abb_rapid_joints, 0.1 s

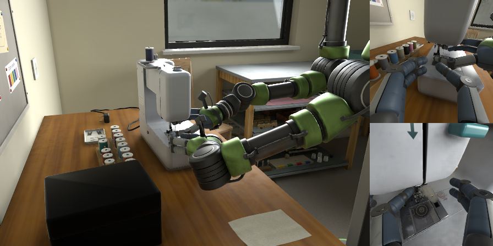R joints -8 -11 97 47 -25 42, 602 -168 101, 92 -25 -31, -20 -96 18, 72, tips 0 -45 145, 12 44 147, -12 44 147. L joints -6 25 43 82 -97 -20, 603 -59 106, 42 -90 -11, -91 -42 0, 16, tips 0 17 145, 12 -16 146, -12 -16 146. Torso joints 629. Base. Camera 721 726 433, -16 -93 -34, -99 17 0
T_ROB_R: MoveAbsJ [-7.6,-11.1,97.0,47.5,-25.1,41.9], vmax, fine, tool0;
T_ROB_R: g_MoveTo 71.7;
T_ROB_R: Set_thumb [0.0,-44.7,144.9];
T_ROB_R: Set_index [11.5,44.1,146.6];
T_ROB_R: Set_middle [-11.5,44.1,146.9];
T_ROB_L: MoveAbsJ [-5.7,25.0,42.6,81.7,-96.9,-19.5], vmax, fine, tool0;
T_ROB_L: g_MoveTo 15.6;
T_ROB_L: Set_thumb [0.0,17.0,145.2];
T_ROB_L: Set_index [11.5,-15.9,146.1];
T_ROB_L: Set_middle [-11.5,-15.6,146.1];
Set_torso [628.8];
Set_base [0.0,0.0,0.0];

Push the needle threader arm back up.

T_ROB_R: MoveAbsJ [-7.3,-10.9,96.7,48.6,-25.7,40.6], vmax, fine, tool0;
T_ROB_R: g_MoveTo 71.4;
T_ROB_R: Set_thumb [0.0,-43.8,144.9];
T_ROB_R: Set_middle [-11.5,43.7,146.9];
T_ROB_L: g_MoveTo 15.8;
T_ROB_L: Set_thumb [0.0,17.3,145.2];
T_ROB_L: Set_index [11.5,-16.3,146.1];
T_ROB_L: Set_middle [-11.5,-16.0,146.1];
